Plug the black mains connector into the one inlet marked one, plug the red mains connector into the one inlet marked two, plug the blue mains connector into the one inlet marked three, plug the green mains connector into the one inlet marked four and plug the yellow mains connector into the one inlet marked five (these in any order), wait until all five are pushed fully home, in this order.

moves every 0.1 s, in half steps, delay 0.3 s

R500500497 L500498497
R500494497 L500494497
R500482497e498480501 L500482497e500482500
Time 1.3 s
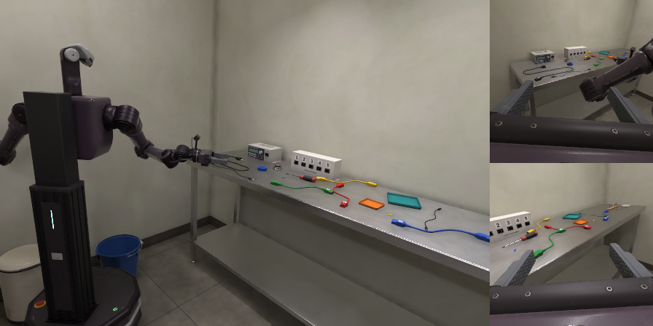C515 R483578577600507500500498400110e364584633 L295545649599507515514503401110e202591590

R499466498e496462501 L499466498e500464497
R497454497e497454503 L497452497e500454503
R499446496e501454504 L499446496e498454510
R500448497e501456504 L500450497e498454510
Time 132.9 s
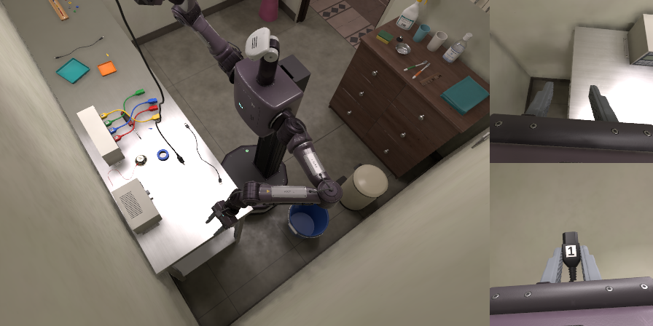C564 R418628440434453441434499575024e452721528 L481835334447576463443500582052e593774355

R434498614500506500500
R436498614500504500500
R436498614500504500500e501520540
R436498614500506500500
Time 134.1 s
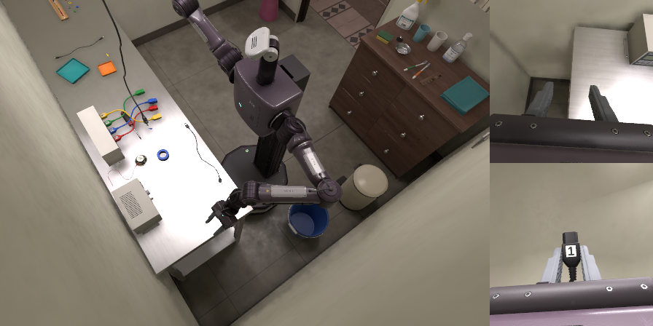C564 R373632512428454448442500581024e449735552 L481835334447576463443500582052e592774355

R495630491513500482500
R501630483513498482500
R508628478514498480500e515560541
R512628473516500477500
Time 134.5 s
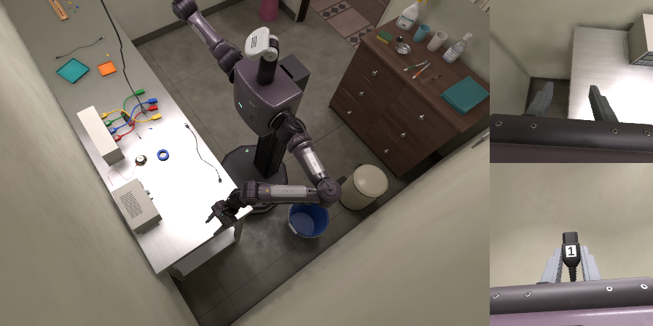C564 R367659516422467446443500582024e447752564 L481835334447576463443500582052e592774355

R516628472516500477500
R516628469515498479500
R518628469515498479500
R518628469515500479500
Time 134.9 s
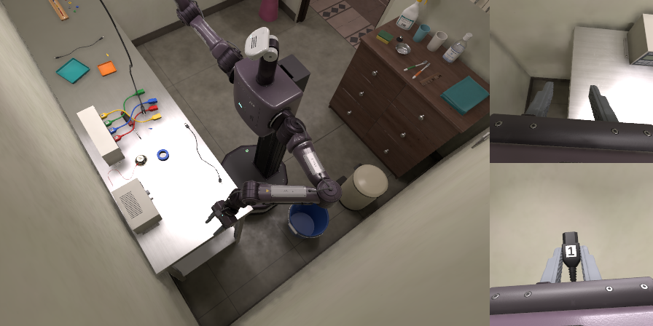C564 R368688511419486443443500582024e450765572 L481835334447576463443500582052e592774355

R518626469514500480500
R520626467514498480500
R520626467515498479500
R518628466515500479500
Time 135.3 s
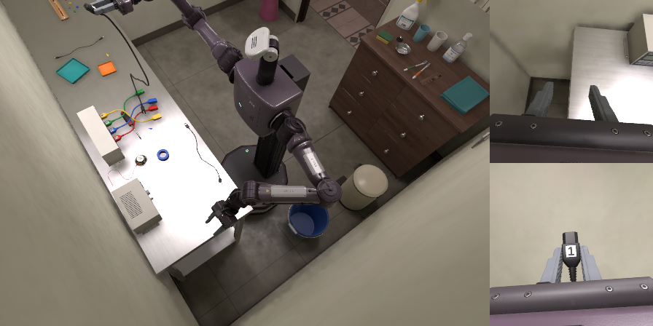C564 R371716504418504443443500582024e455775577 L481835334447576463443500582052e592774355

R518626463516500477500
R518626463516500477500
R518626463516498477500e501506498
R520626464516498477500e497504495
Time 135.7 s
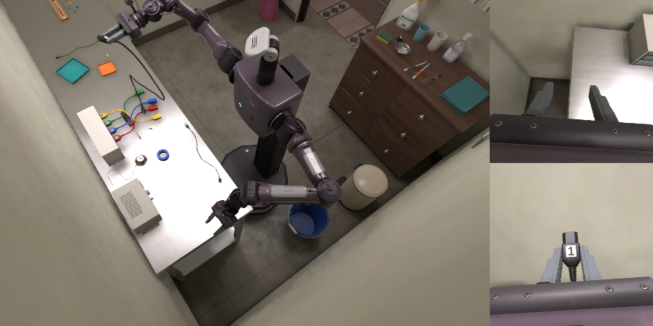C564 R375745496420523444443500582024e459780580 L481835334447576463443500582052e592774355

R518624463516500477500e490494494
R519624461516500477500e485486490
R516626462518500476500e474482484
R512624463518500476500
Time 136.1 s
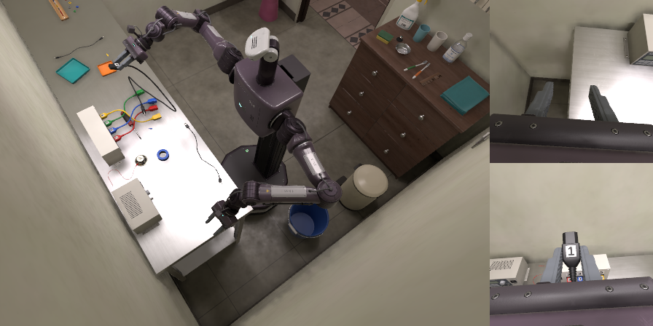C564 R378773488426543448442500582024e459781580 L481835334447576463443500582052e592774355

R510624464514500480500
R507622464510500485500
R502622463507500488500
R498620465506500490500
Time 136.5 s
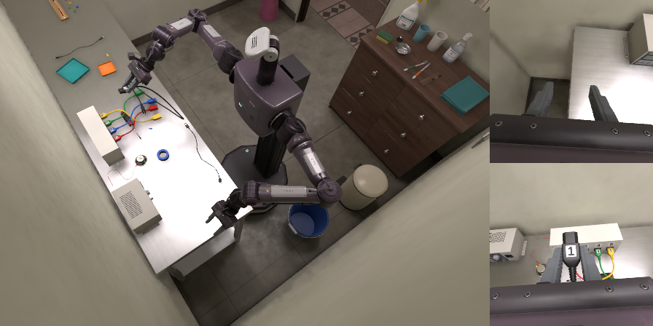C564 R381801479436562455442500582024e453777576 L481835334447576463443500582052e592774355

R492620462506500490500e456488456
R488618461508500491500e450488445
R481610463506498492500e448496441
R477604462505498494500e449502434
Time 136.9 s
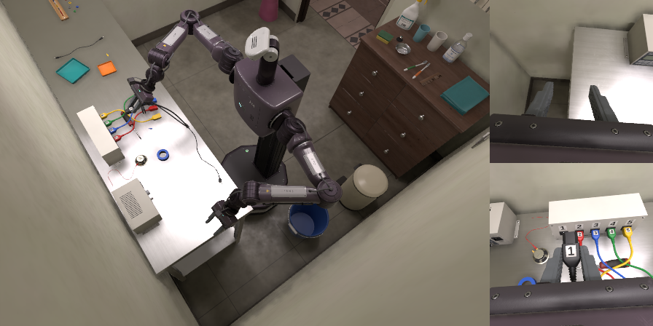C564 R380829471442570459443501582024e445775569 L481835334447576463443500582052e592774355

R470594462504500495500e448504425
R465584461504500495500
R469568466502500494500
R473552473501500496500
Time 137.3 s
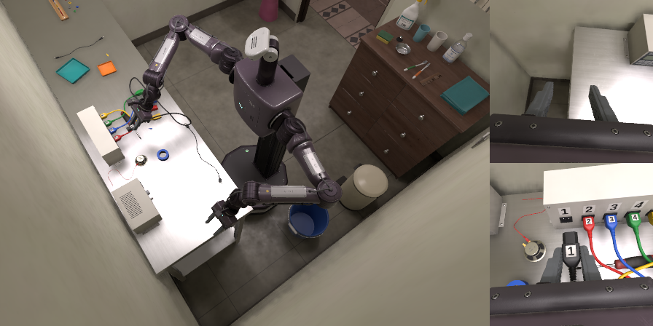C564 R375853462447576463442500582024e434775555 L481835334447576463443500582052e593774355

R477530481501500498500
R483516486
R485508487
R485504490
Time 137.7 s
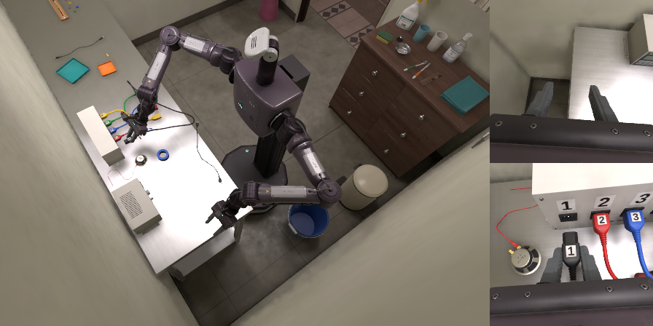C564 R368868455450579464442500582024e428778543 L481835334447576463443500582052e593774355

R490500494
hold
hold
hold
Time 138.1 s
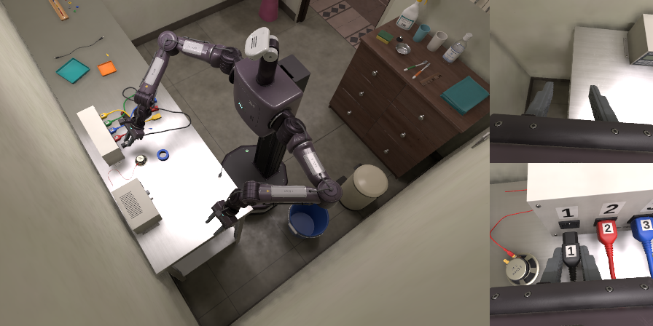C564 R365870452450579464442500582024e427779539 L481835334447576463443500582052e593774355

hold
hold
R500498500
hold
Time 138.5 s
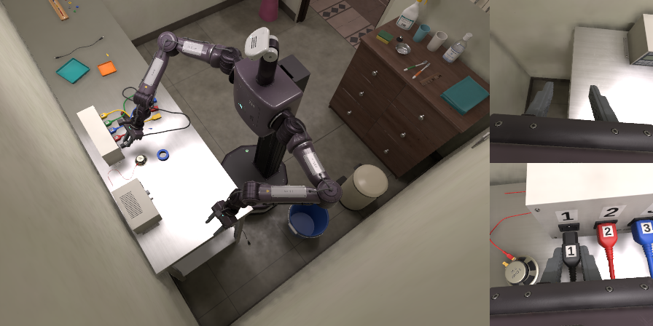C564 R364870452450579464442500582024e427779539 L481835334447576463443500582052e593774355

hold
hold
hold
hold
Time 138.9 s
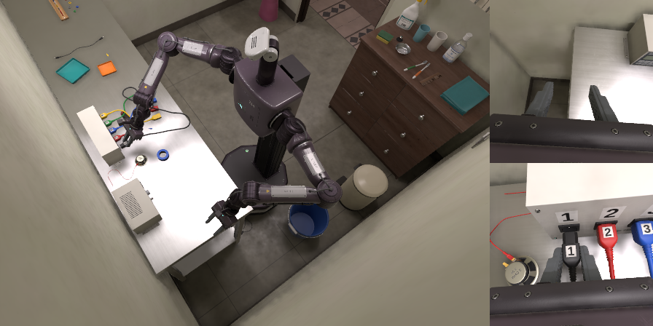C564 R364870452450579464442500582024e427779539 L481835334447576463443500582052e593774355

hold
hold
hold
hold
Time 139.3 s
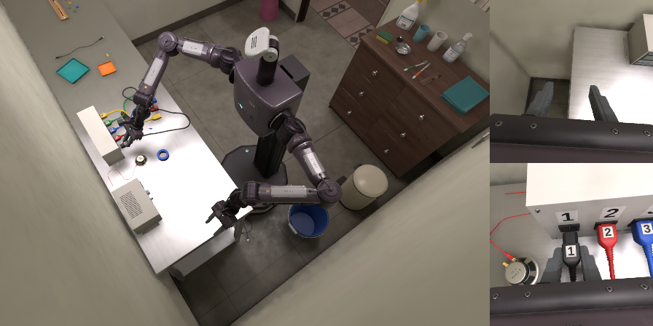C564 R364870452450579464442500582024e427779539 L481835334447576463443500582052e593774355

hold
hold
hold
hold
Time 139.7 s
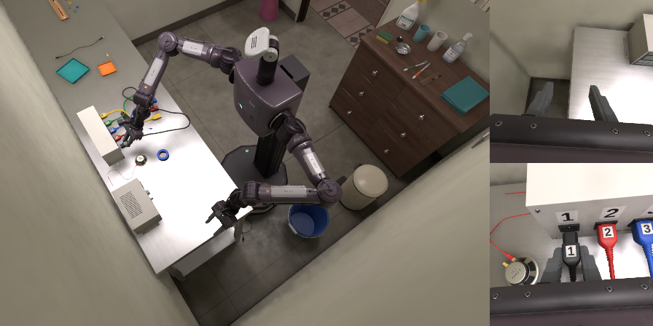C564 R364870452450579464442500582024e427779539 L481835334447576463443500582052e593774355

hold
hold
hold
hold
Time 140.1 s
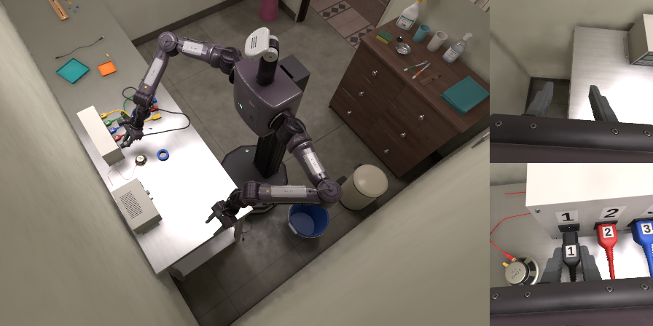C564 R364870452450579464442500582024e427779539 L481835334447576463443500582052e593774355

hold
hold
hold
hold
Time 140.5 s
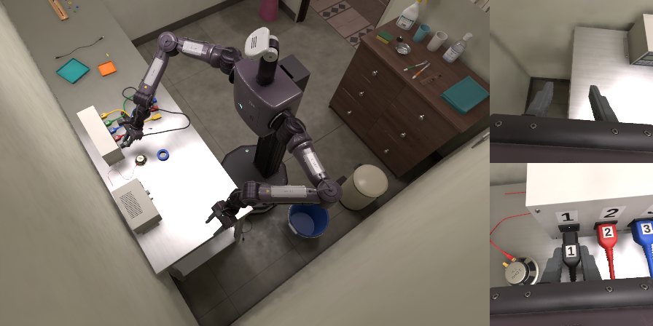C564 R364870452450579464442500582024e427779539 L481835334447576463443500582052e593774355

R500496500501500498500
R497496497
R494496495501502498500
R495498496
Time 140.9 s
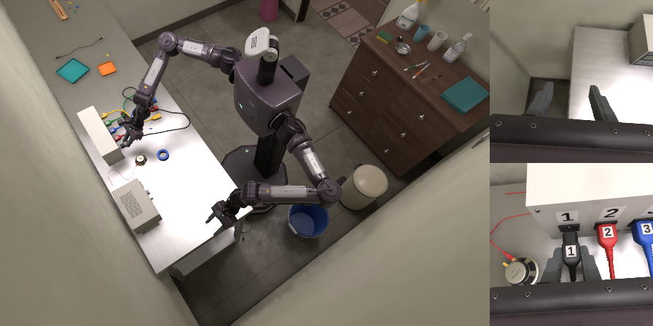C564 R364870452450579465442500582024e427779538 L481835334447576463443500582052e593774355

R495498496
R494498495
R494498495
R495498496
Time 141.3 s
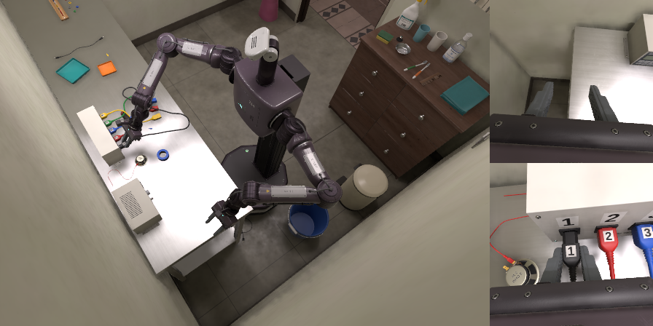C564 R363870451451580466443500582024e426779536 L481835334447576463443500582052e593774355

R495496496
hold
hold
R490496494
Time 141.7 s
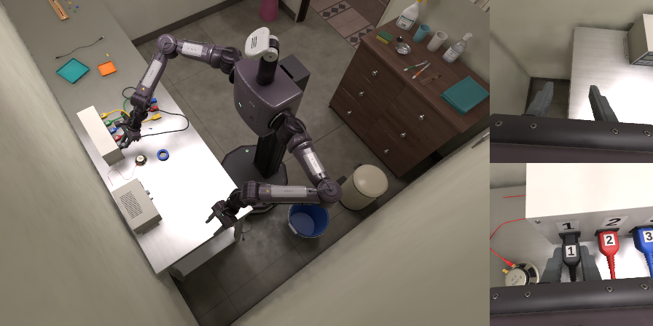C564 R362870450451580466443500582024e426779535 L481835334447576463443500582052e593774355

R485496490
R480496486
R480496486
R477498484
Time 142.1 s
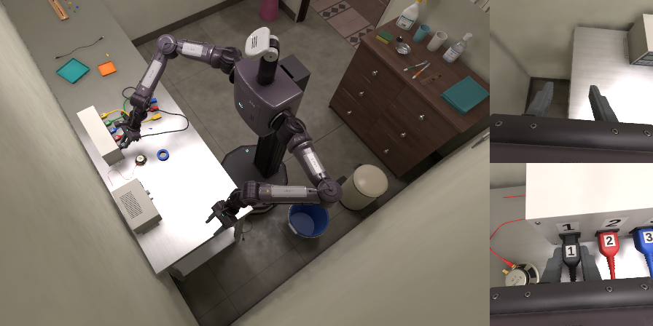C564 R361870450451581466443500582024e426780533 L481835334447576463443500582052e592774355

R471498481
hold
R474498484
R481498489
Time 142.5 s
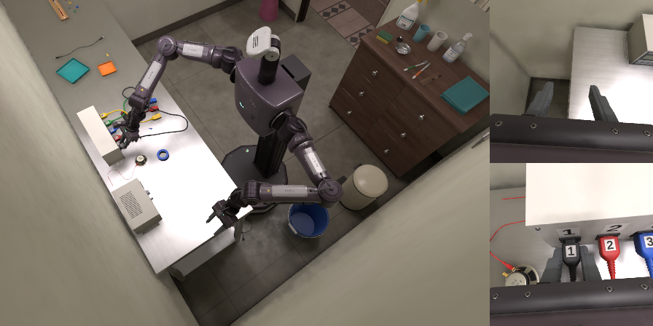C564 R360870449452581467443500582024e425780531 L482834335447576463443500582052e592774355

R488498493
R495498496
R500498500497500503500
hold
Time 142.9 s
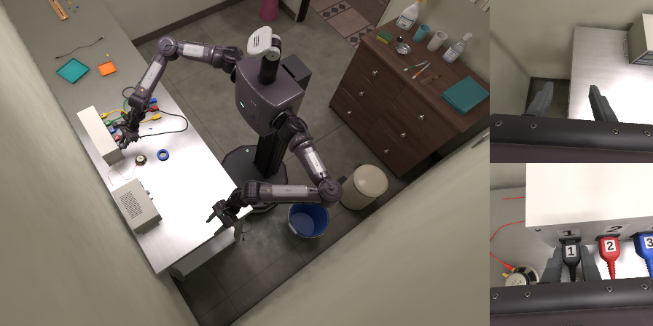C564 R360870449452581467443500582024e425780532 L482835334447576463443500582052e592774354

hold
R492496494
R485496487
R477496484
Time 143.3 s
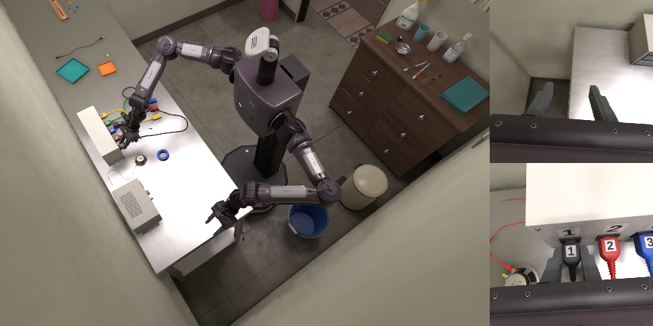C564 R360870449451580466443500582024e425780533 L481835334447576463443500582052e592774355

R471498478
R470498480
R473498483
R485498490
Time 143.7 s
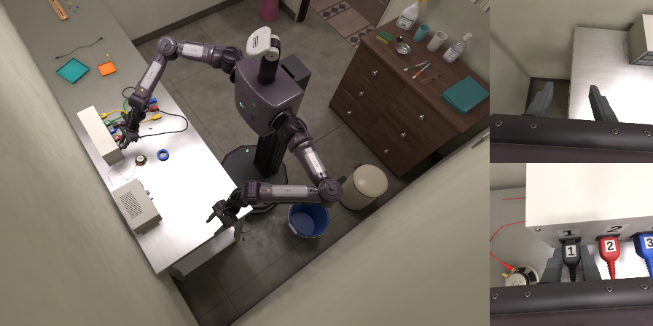C564 R360870449452581467443500582024e425780531 L482834335447576463443500582052e592774355

R493496496e500494503
R500496500
R506496502
R506496502
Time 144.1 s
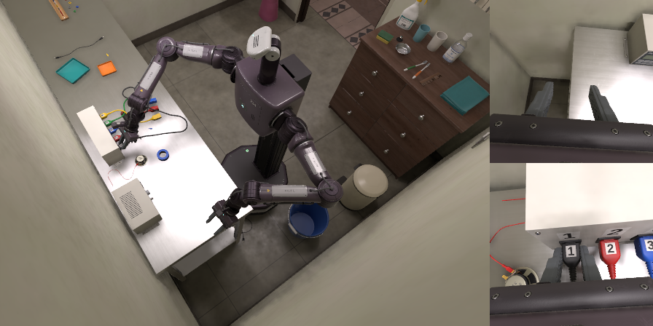C564 R359870449452581467443500582024e425780531 L481835334447576463443500582052e592774354

hold
hold
hold
R506496502500500500515
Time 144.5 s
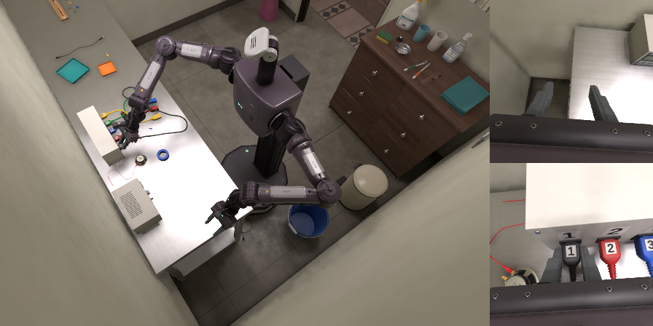C564 R359870449451580466443500582024e425779533 L481835334447576463442500582052e593774355

R506496502500500500513
hold
hold
R502496504
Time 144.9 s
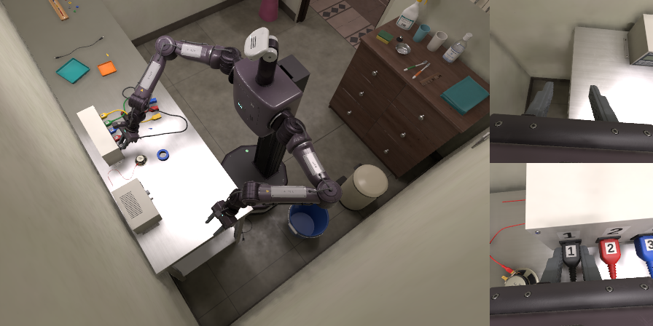C564 R360870449451580466443500582030e425779533 L481835334447576463443500582052e593774355

R505482507
R511464509
R517450511
R520442514500500500507
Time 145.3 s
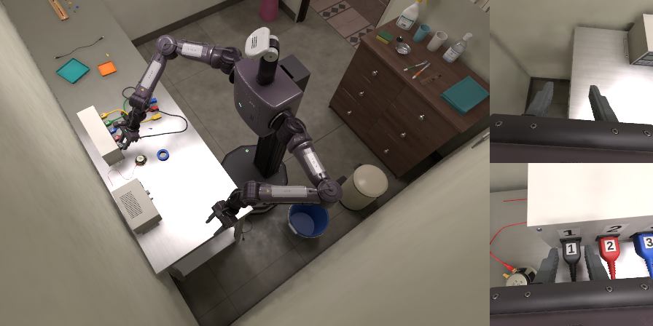C564 R361868449451580466443500582037e426778534 L481835334447576463443500582052e593774355

R526430519
R532422521500500500513
R533422523
R529432522500500500513
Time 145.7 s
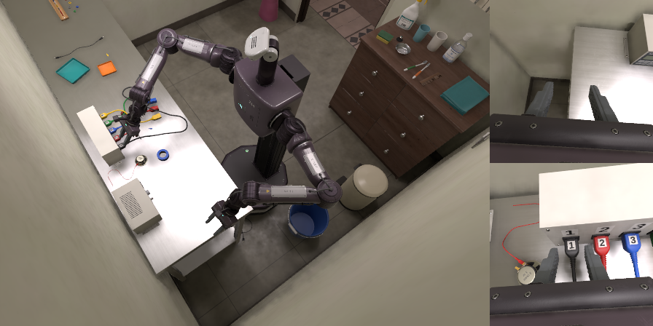C564 R365856452450580466443500582037e428774541 L481835334447576463443500582052e593774355

R521452515e508482515
R514472509
R506486505
hold
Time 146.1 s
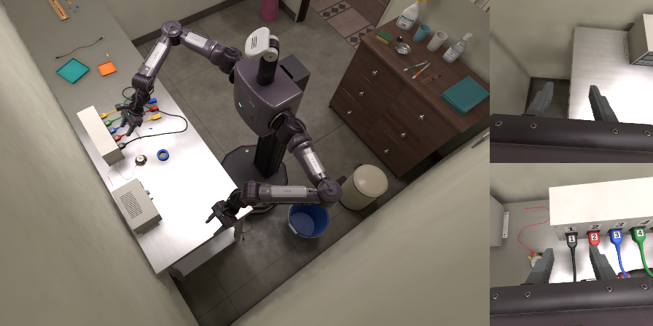C564 R371841456450580466443500582052e432770549 L481835334447576463443500582052e593774355

hold
hold
B498500500
B491499500
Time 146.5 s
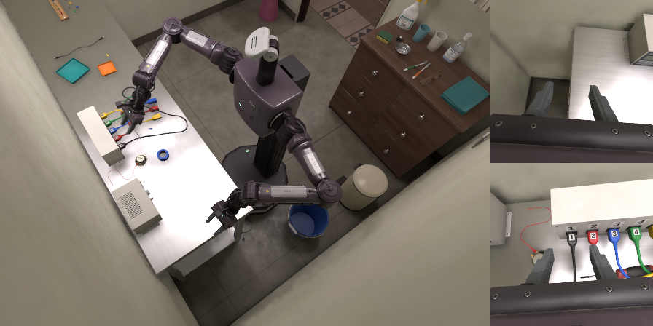C564 R371840457450580466443500582052e432769550 L481835334447576463443500582052e593774355

B480499500
B470498500
B461497500
B453497500
B446497500
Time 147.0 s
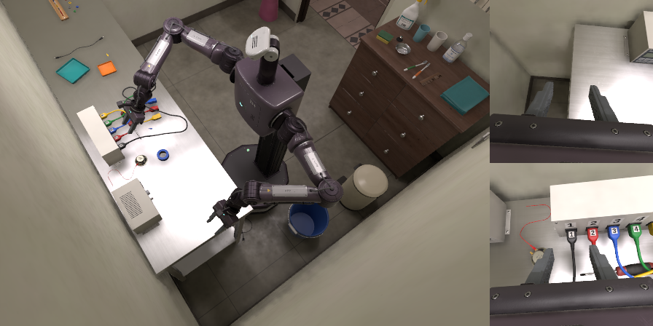C564 R375840460451580466443500582052e438769555 L485835337447577463443500582052e599774360

B440496501
B436496501
B434496500
B433496500
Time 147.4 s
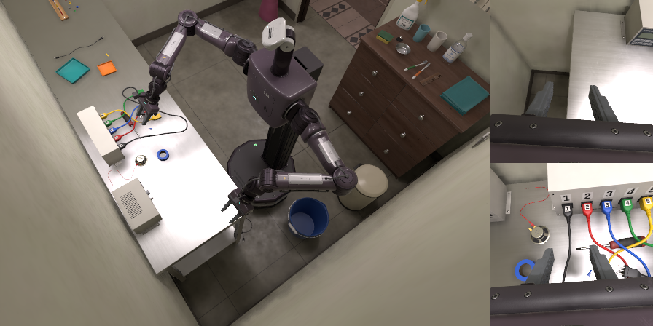C564 R393840474450580466443500582052e456769569 L503835351447576463443500582052e617774374

B434495501
B437496501
B440496500
B446496500
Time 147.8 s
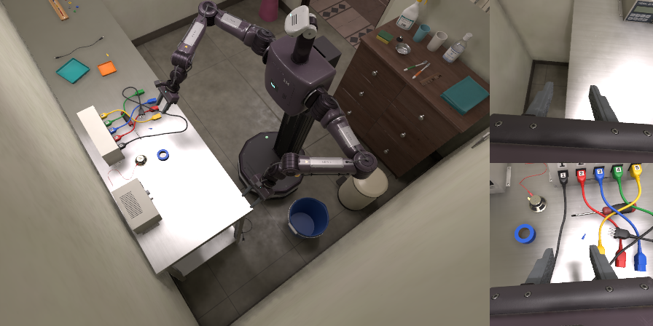C564 R416840492450580466443500582052e479769587 L526835370447576463442500582052e640774393

B452497500
R500500500 B460498500
B469498500
B479498500
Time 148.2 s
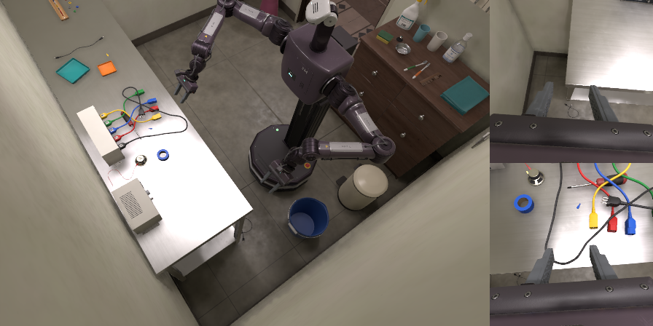C564 R436839508450580466443500582052e498769602 L546835386447576463442500582052e659774408

B489499500
hold
hold
hold
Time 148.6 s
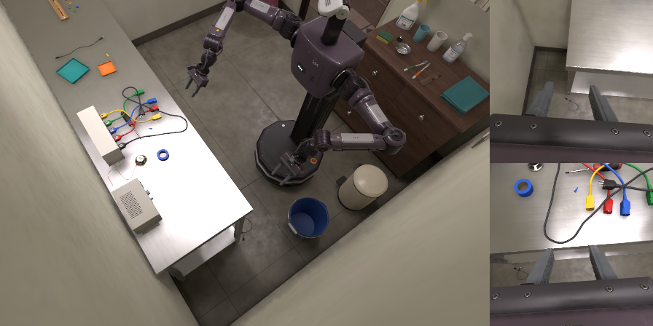C564 R445839516450580466443500582052e506769608 L556835394447576463442500582052e666774414

hold
hold
hold
hold
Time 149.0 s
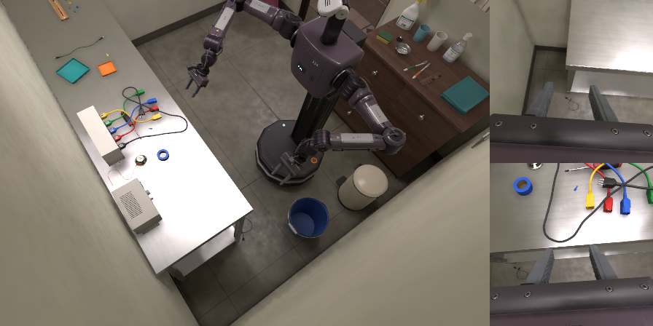C564 R445840515451580466443500582052e506769609 L555835393447577463442500582052e667774414

hold
hold
B501500506
B503499517
